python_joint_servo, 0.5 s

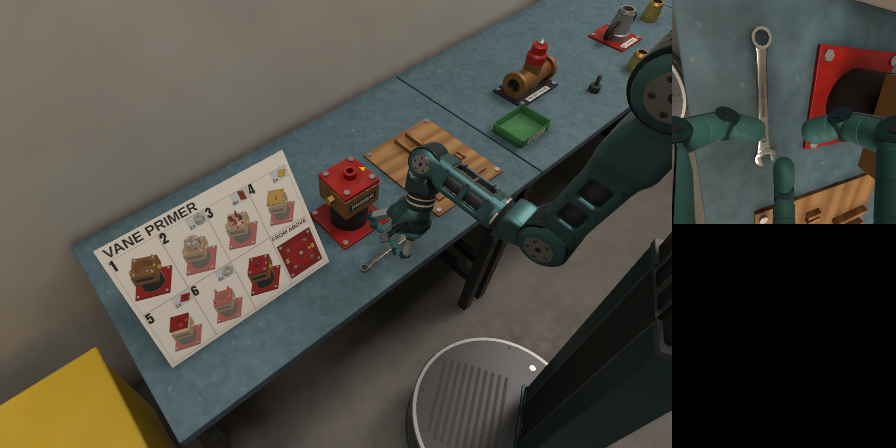R joints 23 2 96 24 -109 32, 423 -94 63, 40 -12 -91, 51 -80 33, 34, tips 0 -25 137, 21 12 136, -22 13 137. Torso joints 805. Base. Camera 288 567 950, 23 -57 -78, -93 -35 -2
arm.servo_j([0.407, 0.039, 1.680, 0.411, -1.898, 0.552])
arm.gripper.move(0.034)
arm.move_thumb(0.000, -0.025, 0.137)
arm.move_index(0.021, 0.012, 0.136)
arm.move_middle(-0.022, 0.013, 0.137)
torso.move(0.805)
base.move(0.000, 0.000, 0.000)

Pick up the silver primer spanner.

arm.servo_j([0.435, 0.152, 1.477, 0.548, -1.901, 0.854])
arm.move_thumb(0.000, -0.026, 0.137)
arm.move_index(0.022, 0.012, 0.137)
